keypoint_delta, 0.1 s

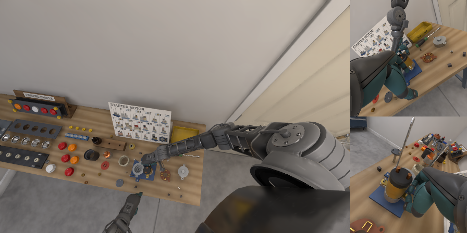R -170 960 99, 0 99 -16, -100 0 4, 1, tips 17 35 106, 18 57 108, 6 44 74, -10 41 66. L -196 854 -101, 0 100 0, -24 0 -97, 36, tips 15 -12 124, 16 -82 126, 6 -43 74, -10 -40 66. Base. Camera 1027, 0 90 43, 100 0 0

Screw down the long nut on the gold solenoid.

R500501496506499500496499500t501497500i499504500m500500500r500500500 L500500499499500496501500504t500500500i500500500m500500500r500500500 B500500500
